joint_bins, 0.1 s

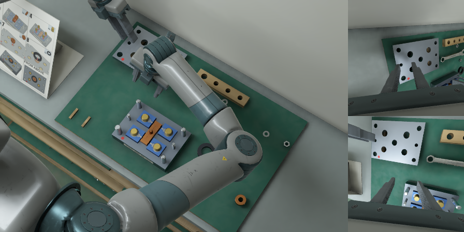R joints 62 20 -78 98 68 -81 73, 564 17 114, -1 24 -97, -1 -97 -24, 68. L joints 67 36 -85 73 -84 63 -150, 687 181 79, -1 -42 -91, 0 -91 42, 35. Torso joints 829. Base. Camera -10 -527 1658, 32 25 -92, 57 -82 -3

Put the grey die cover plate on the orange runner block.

129 126 131 109 136 137 111 136 128 128 128 128 128 128 128 70 128 128 128 128
